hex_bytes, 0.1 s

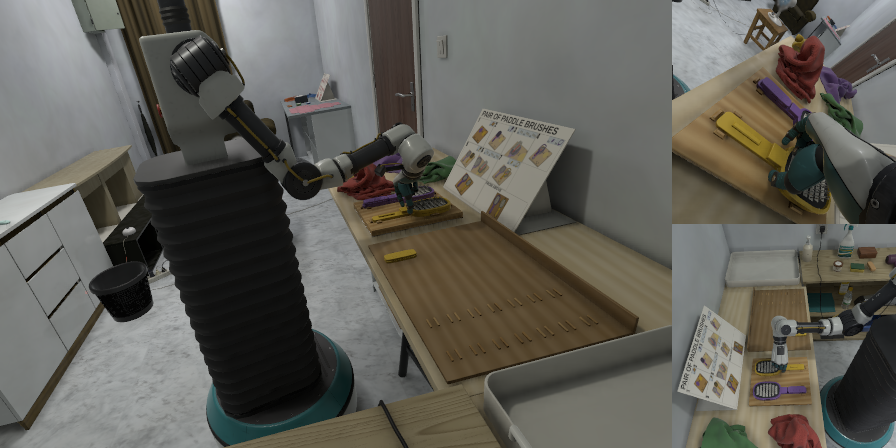R 154 475 1075, 8 100 2, -22 0 97, 28, tips 15 17 125, 15 77 126, 6 43 74, -10 40 66, -21 39 59. Base. Camera 525, -6 42 90, 99 14 0

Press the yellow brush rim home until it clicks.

7E17FC7BA80580E80E8CC800800800800800800800800800800800800800800800800800800
